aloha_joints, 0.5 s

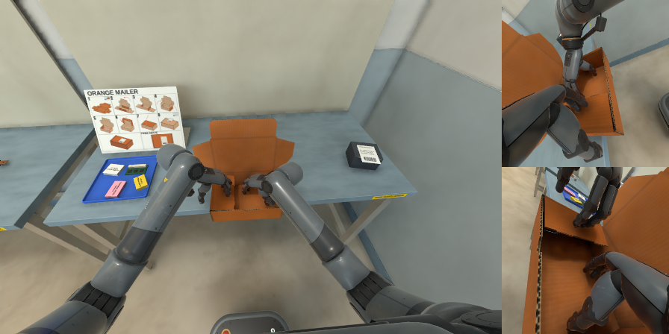R joints 13 14 -27 100 30 -68 -18, 545 -56 867, 2 1 -100, 64 77 2, 85, tips 16 -6 123, 28 96 125, 6 95 124, -17 97 121. L joints 18 21 -23 113 41 -92 -23, 503 97 948, -6 14 -99, -44 88 15, 76, tips 17 -1 123, 28 -93 125, 6 -94 124, -17 -93 121. Torso joints 740. Base. Camera 124 -5 1495, 68 -5 -73, -7 -100 0
[0.306, 0.359, -0.404, 1.968, 0.712, -1.601, -0.397, 0.79, 0.017, -0.001, 0.123, 0.028, -0.093, 0.125, 0.006, -0.094, 0.124, -0.017, -0.093, 0.121, 0.233, 0.244, -0.466, 1.737, 0.523, -1.182, -0.313, 0.88, 0.016, -0.006, 0.123, 0.028, 0.096, 0.125, 0.006, 0.095, 0.124, -0.017, 0.097, 0.121, 0.740, 0.000, 0.000, 0.000]

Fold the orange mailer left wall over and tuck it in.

[0.382, 0.401, -0.346, 1.814, 1.003, -1.586, -0.790, 0.79, 0.017, -0.001, 0.123, 0.028, -0.093, 0.125, 0.006, -0.094, 0.125, -0.017, -0.093, 0.121, 0.225, 0.244, -0.467, 1.701, 0.538, -1.154, -0.334, 0.85, 0.017, -0.002, 0.123, 0.028, 0.096, 0.125, 0.006, 0.096, 0.125, -0.017, 0.096, 0.121, 0.739, 0.000, 0.000, 0.000]
